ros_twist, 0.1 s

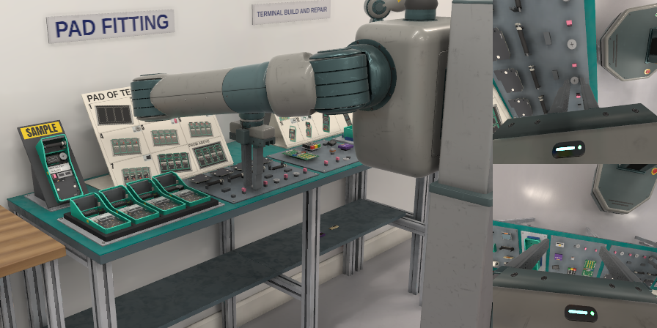R 437 -414 214, 0 0 -100, 0 100 0, 128. L 522 18 20, 0 0 -100, -100 0 0, 26. Base. Camera -617 1140 572, 69 -66 -30, -70 -72 -1

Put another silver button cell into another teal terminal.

right_twist: {linear: {x: 0.000, y: 0.000, z: 0.000}, angular: {x: 0.00, y: 0.00, z: 0.00}}
right_gripper: {position: 0.128}
left_twist: {linear: {x: 0.000, y: 0.000, z: 0.000}, angular: {x: 0.00, y: 0.00, z: 0.00}}
left_gripper: {position: 0.016}
cmd_vel: {linear: {x: 0.000, y: 0.000}, angular: {z: 0.00}}
